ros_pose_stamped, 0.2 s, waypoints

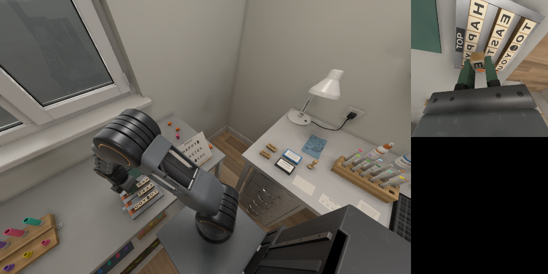R 427 194 75, -9 -1 -100, -89 -44 9, 23. Base. Camera -3 113 742, 48 -45 -75, -69 -73 0
pose: {position: {x: 0.4273, y: 0.1939, z: 0.0754}, orientation: {x: 0.848, y: -0.528, z: -0.036, w: 0.031}}
gripper: {position: 0.0232}
base: {forward: 0.0000, left: 0.0000, turn_left: 0.000}

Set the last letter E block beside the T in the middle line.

pose: {position: {x: 0.4038, y: 0.2121, z: 0.0641}, orientation: {x: 0.716, y: -0.695, z: -0.042, w: 0.046}}
gripper: {position: 0.0192}
base: {forward: 0.0005, left: 0.0000, turn_left: 0.000}
